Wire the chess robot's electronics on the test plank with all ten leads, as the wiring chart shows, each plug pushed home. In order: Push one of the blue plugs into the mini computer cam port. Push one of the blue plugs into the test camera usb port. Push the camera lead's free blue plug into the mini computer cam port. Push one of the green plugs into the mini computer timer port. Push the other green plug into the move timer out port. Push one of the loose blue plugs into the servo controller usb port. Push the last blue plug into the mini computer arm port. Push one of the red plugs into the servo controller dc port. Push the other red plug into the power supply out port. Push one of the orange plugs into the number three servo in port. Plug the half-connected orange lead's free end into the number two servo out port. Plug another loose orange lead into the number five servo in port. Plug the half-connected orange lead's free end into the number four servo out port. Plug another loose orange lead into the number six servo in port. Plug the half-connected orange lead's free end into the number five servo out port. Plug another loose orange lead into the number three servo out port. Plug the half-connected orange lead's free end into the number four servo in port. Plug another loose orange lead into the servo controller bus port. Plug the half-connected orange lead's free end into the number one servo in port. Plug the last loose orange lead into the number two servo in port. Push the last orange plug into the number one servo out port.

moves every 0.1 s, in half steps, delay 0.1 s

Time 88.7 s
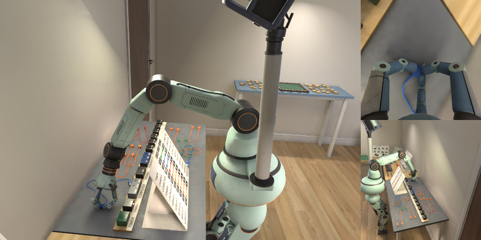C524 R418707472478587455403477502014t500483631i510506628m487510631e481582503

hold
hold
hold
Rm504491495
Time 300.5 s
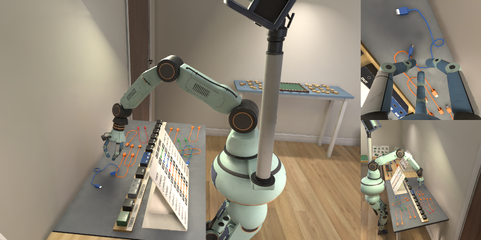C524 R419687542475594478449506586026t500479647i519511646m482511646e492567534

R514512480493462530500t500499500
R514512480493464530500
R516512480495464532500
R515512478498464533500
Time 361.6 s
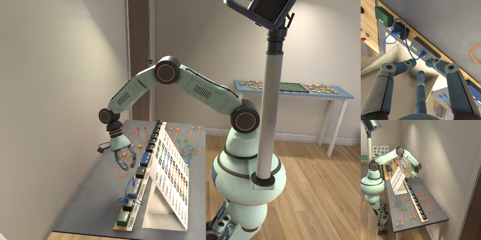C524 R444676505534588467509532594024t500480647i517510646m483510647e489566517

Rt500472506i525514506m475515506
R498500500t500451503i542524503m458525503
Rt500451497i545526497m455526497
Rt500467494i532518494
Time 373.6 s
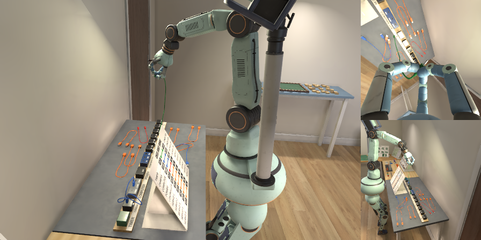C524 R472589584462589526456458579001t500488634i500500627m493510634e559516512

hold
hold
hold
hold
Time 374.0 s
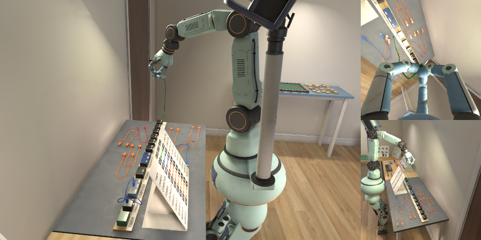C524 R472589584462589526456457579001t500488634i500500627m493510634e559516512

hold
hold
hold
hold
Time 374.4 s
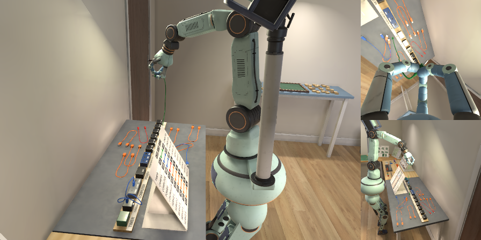C524 R472589584462589526456457579001t500488634i500500627m493510634e559516512

hold
hold
hold
hold
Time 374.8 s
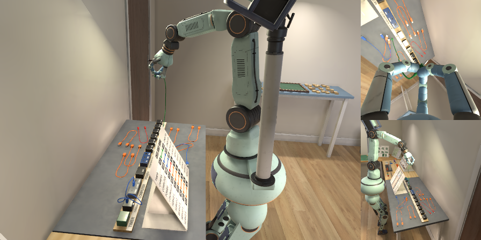C524 R472589584462589526456457579001t500488634i500500627m493510634e559516512

hold
hold
hold
hold
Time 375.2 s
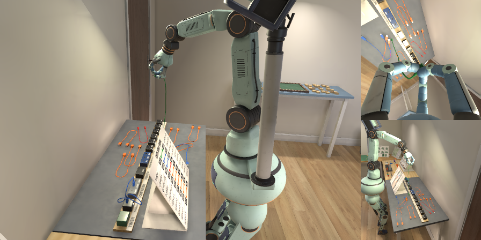C524 R472589584462589526456457579001t500488634i500500627m493510634e559516512

hold
hold
hold
hold
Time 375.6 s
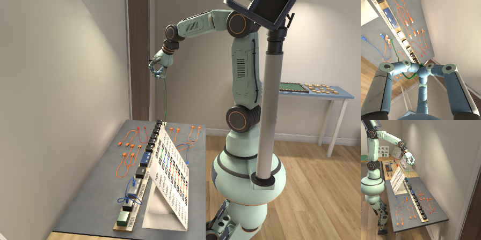C524 R472589584462589526456457579001t500488634i500500627m493510634e559516512

hold
hold
hold
hold
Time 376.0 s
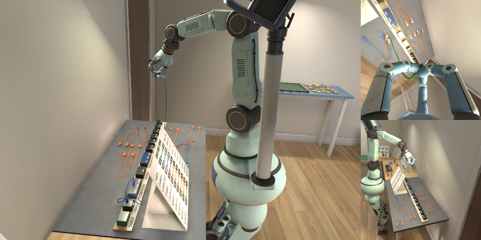C524 R472589584462589526456457579001t500488634i500500627m493510634e559516512

hold
hold
hold
hold
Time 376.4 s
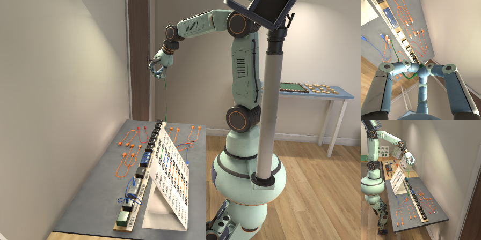C524 R472589584462589526456457579001t500488634i500500627m493510634e559516512

hold
hold
Rt500509494m504488494
hold
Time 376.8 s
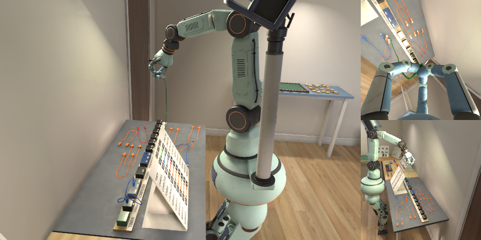C524 R472589584462589526456457579001t500488634i500501627m493510634e559516512

hold
hold
hold
hold
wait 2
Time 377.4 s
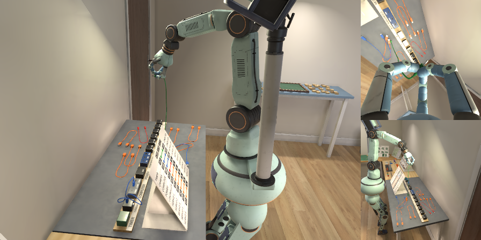C524 R472589584462589526456457579001t500488634i500501627m493510634e559516512

hold
R498470500500498500500
R487444499500496498500
R455448490500486492500
R418470482501476487500
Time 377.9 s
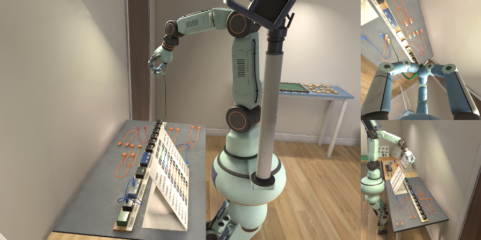C524 R470581584462589525453458578001t500488634i500501627m492510634e557517513

R397488479502468483500t500510493i498499499m505487492
R392498476502462481500i497498499m506487492
R398502466500456482500t500511492i497498498m507486490
R405502454498452482500
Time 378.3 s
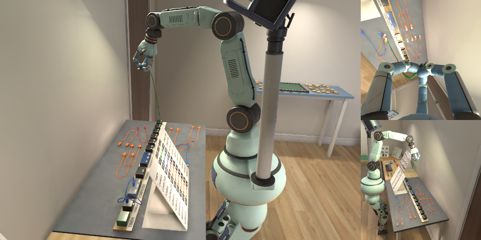C524 R448579578469594517430466562001t500488634i500500627m492510634e539523523

R416504438498450482500
R428508422498448482500i497498498
R446510410494446485500
R457512403492446485500
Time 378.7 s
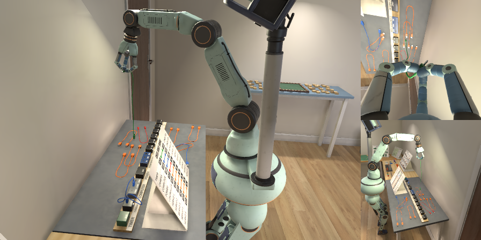C524 R431580563479598506407478531001t500488634i500500627m493510634e522532525

R462512400491446486500
R462514400491446488500
R463514402489452490500
R462512400490456492500t500510493i498499500m506487492
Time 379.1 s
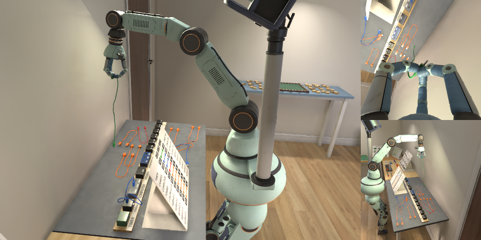C524 R423583541489599494401489492001t500488634i500500627m493510634e510540522

R462512400490458494500t500511492i497498499m507486491
R465512403488462494500i497498498
R471512420491474496500
R478510439494484499500
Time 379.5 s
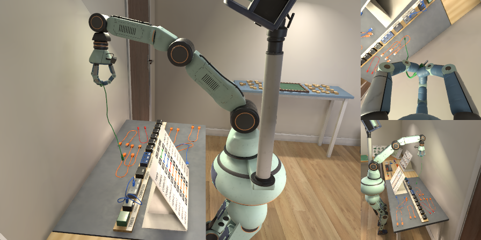C524 R416585520497599485407492464001t500488634i500500627m492510634e498552517

R488504468498492500500t500510493i499499499m506487492
Rt500509494i500500501m504488494
R500500500498500500500
hold
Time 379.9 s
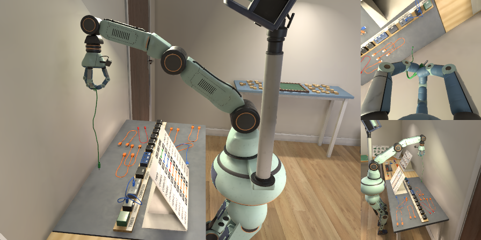C524 R414586513498599483409491459001t500488634i500500627m492510634e496555515

Rm504488493
hold
hold
R499516502
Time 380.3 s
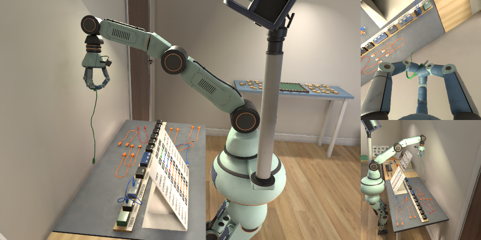C524 R414586513498598482409491459001t500488634i500500627m492510634e496555515

R499536504
R502564501i499499500m505488493
R501590498t500510493i498498499m506487492
R501602485t500511492i497498498m507486491
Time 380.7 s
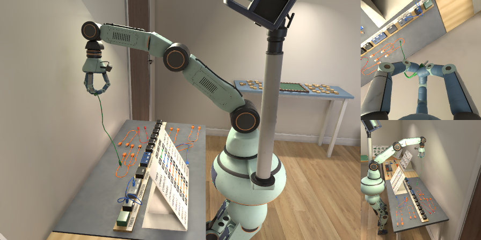C524 R414596514498598482409491459001t500488634i500500627m492510634e500549515

R499600469m508486490
R497592453
R497588441
R496588437
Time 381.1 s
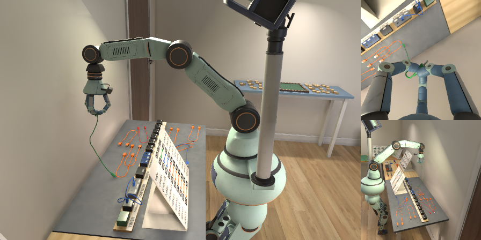C524 R413618506498598482409491459001t500488634i499500627m492510634e499549511

R496586437
R496586437
R496586437
R493586436
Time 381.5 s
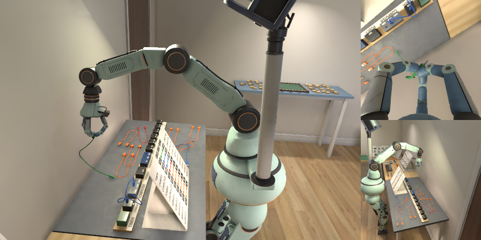C524 R412637492499598483409491459001t500488634i499500627m492510634e496554505

R495586435
R495586435
R495584435
R495582433
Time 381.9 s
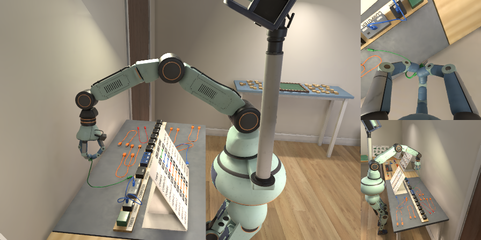C524 R410656478499598483409492459001t500488634i499500627m492510634e490563498

R494584432
R494584432
R494580430
R494566440
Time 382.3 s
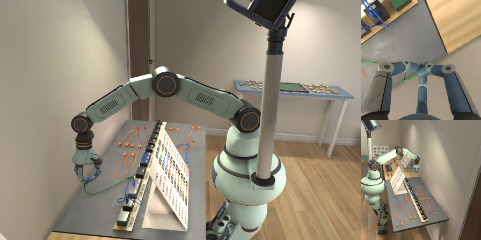C524 R409674463499598483409492459001t500488634i499500627m492510634e485576489

R496554456
R505550470488500503500i498498499m506487491
R516554480472498502500m507486491
R522562487458500504500i497498498m507486490
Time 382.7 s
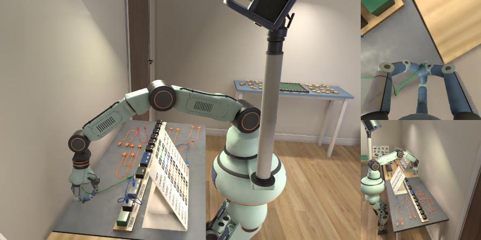C524 R409687454498597477409489460001t500488634i499500627m492510634e483584487

R522574491448502504500
R516570496460502505500
R506562499476500504500
R502538500
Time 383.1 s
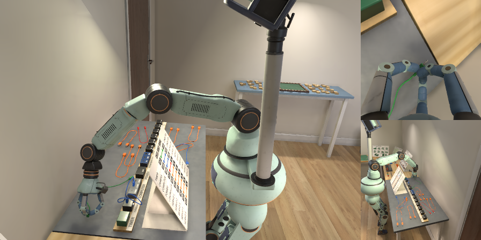C524 R413701451495586450410475465001t500488634i499500627m492510634e480592494

Rt500509494i500499501m505488493
R500502502i500500501m504488493
hold
hold
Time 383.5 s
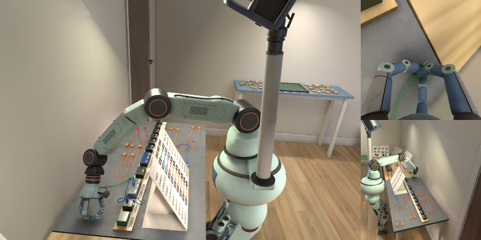C524 R413705451495585447410474465001t500488634i499500627m492509634e480594494

hold
hold
hold
hold
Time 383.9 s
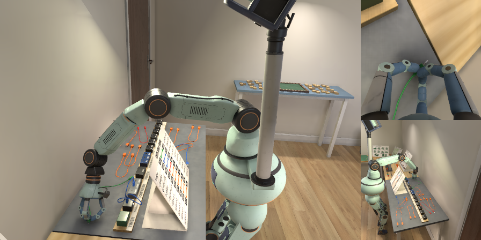C524 R413705451495585447410474466001t500488634i499500627m491509634e480594494

Rm506489492
hold
hold
hold
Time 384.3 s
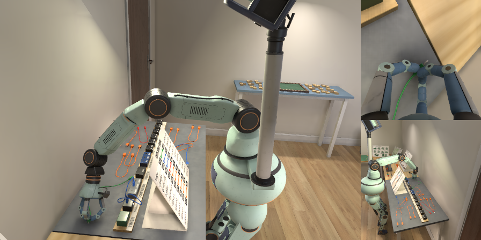C524 R413705451495585447410474466001t500488634i499500627m491509634e480594494

R498496499
R493474497500500502500
R486446495501500504500
R480424492499500504500
R477410491499500504500
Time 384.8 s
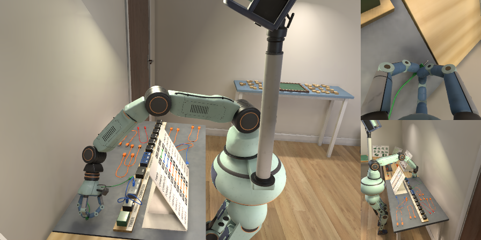C524 R411697450494585448410472466001t500488634i499500627m491509634e481587494

R477404491501500504500
R477402491501500504500
R477404491501500506500
R477404491499500506500t500508494m507490492
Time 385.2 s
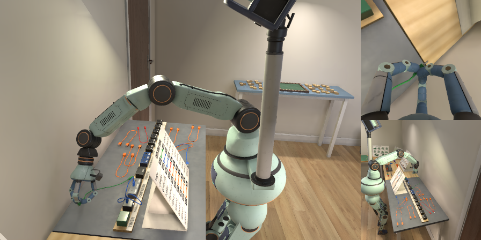C524 R406676448491585448411469466001t500488634i499500627m491509634e485576494

R477402491499500504500
R477408491501500504500
R480422492501500504500
R485442495501500504500
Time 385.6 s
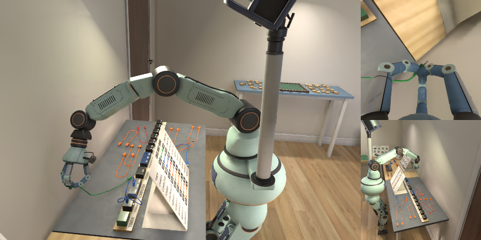C524 R401655446487585448413466466001t500488634i499500627m491509634e488569493

R491470498
hold
hold
R500500500
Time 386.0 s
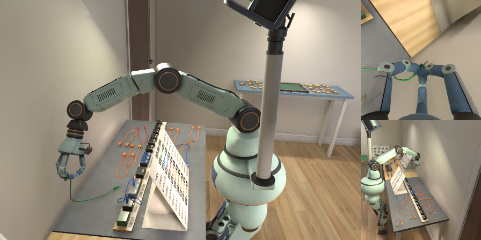C524 R400650446486585448413465466001t500488634i499500627m491509634e489568493

hold
hold
hold
hold
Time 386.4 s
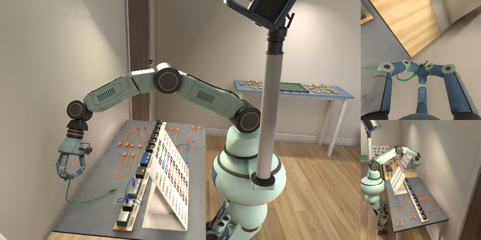C524 R400650446486585448413465466001t500488634i499500627m491510634e489567493

hold
R508522500500500498500
R516546500
R523566501499500496500
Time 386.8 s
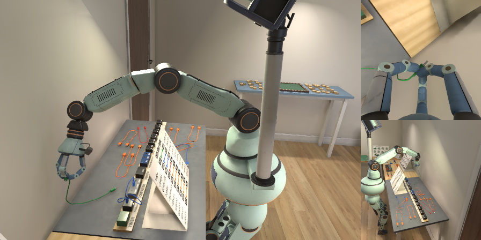C524 R401653446487585448413465466001t500488634i499500627m491510634e488568493

R527574502499500496500
R528580504499500496500
R528580504499500496500
R527580502501500496500
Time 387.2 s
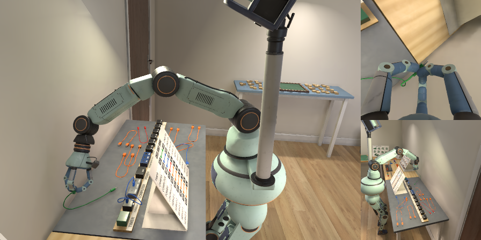C524 R407669446489584447412468466001t500488634i499500627m491510634e486573493

R529580501501500496500
R527582502499500496500m507491492
R526582504499500496500
R518582508501500496500
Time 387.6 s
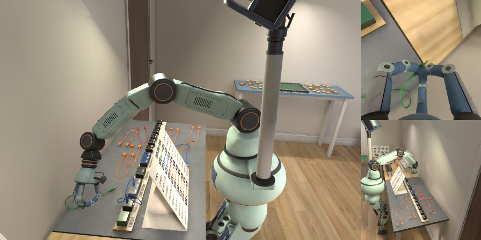C524 R412687447492585447411470466001t500488634i499500627m492510634e483581492

R513580511501500496500
R505566511499500496500
R502548510
R501526506
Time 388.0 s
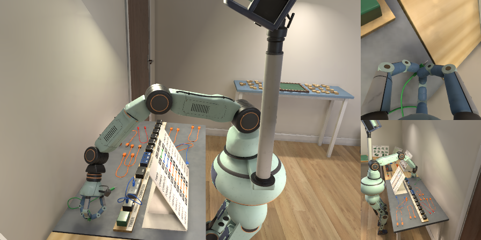C524 R414703449495585447410473466001t500488634i499500627m492510634e480592493

hold
hold
hold
hold
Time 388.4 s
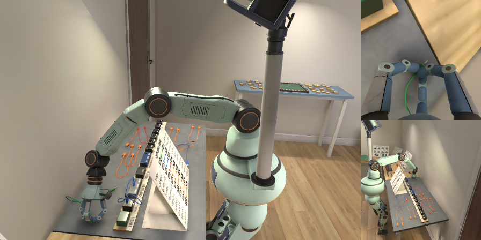C524 R415705449495585447410473466001t500488634i500500627m492510634e480593493

Rt500504497m504495496
Rt500499500i499500500m501500500
R500498500t500498500i502501500m498501500
Rt500496500i505503501m496502500
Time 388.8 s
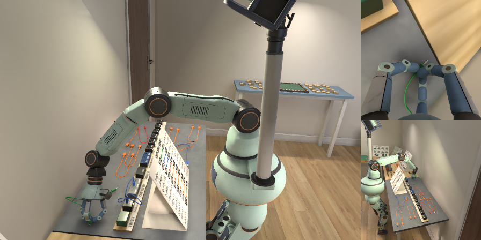C524 R415705449495585447410473466002t500487634i500500627m492510634e480592493

Rt500488499i518510504m488504499
Ri518510505m489503499
Rt500493499i515508504m492501499
Ri508504502m496500499
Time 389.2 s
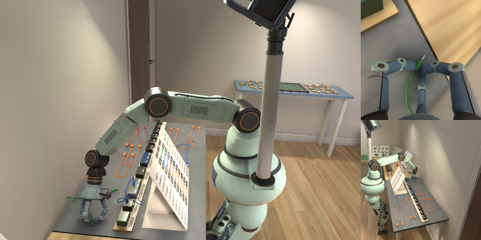C524 R415705449495585447410473466027t500476633i515509631m481513633e480592493

Ri504502501
hold
hold
Rm500499500
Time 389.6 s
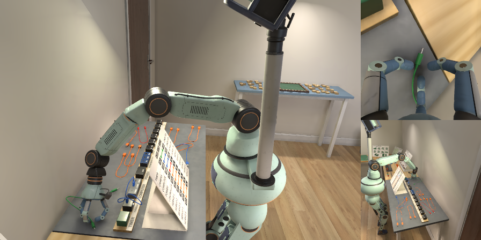C524 R415705449495585447410473466032t500475633i520512632m479513632e480592493

hold
R500498500
R500492500
R500484500
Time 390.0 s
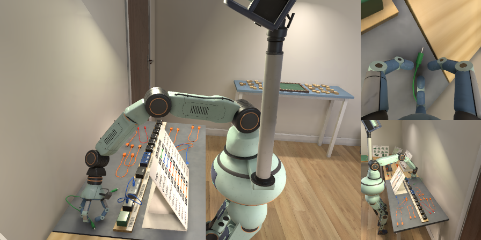C524 R415704449495585447410473466032t500475633i520512632m479512632e480592493

R500476500
R500466500
R500470500
R500484500
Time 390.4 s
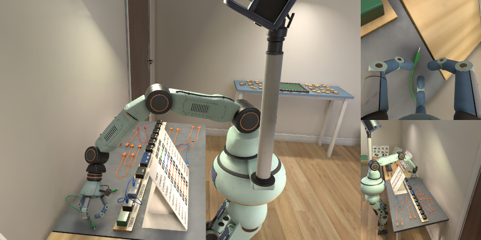C524 R415698450494585447410473466032t500475633i520512632m479512632e481587493

hold
hold
hold
R500472498t500502499i499499499m502499499
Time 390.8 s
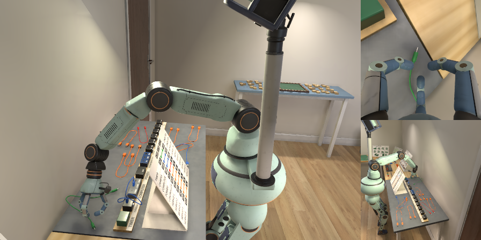C524 R415697450495585447410473466032t500475633i520512632m479512632e481586493

R500448498t500504498i496497498m505497498
R500458500t500502499i499499499m501499499
Rt500503499i496498498m504498498
Rt500500501i500500501m500500501
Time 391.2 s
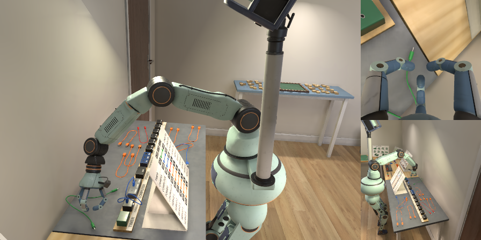C524 R415690449495585447410473466026t500478631i518510631m482510631e483581494

Rt500502499i497498499m504498499
Rt500500501i500500501m500500501
Ri501501502m499501502 B500505500
B500513500
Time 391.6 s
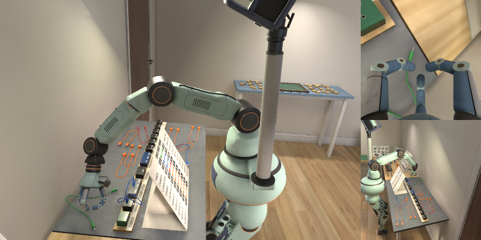C524 R415690449495585447410473466023t500479632i517509631m484509631e483581493

Rm498501501 B500521500
B501525500
B501524500
B500519500
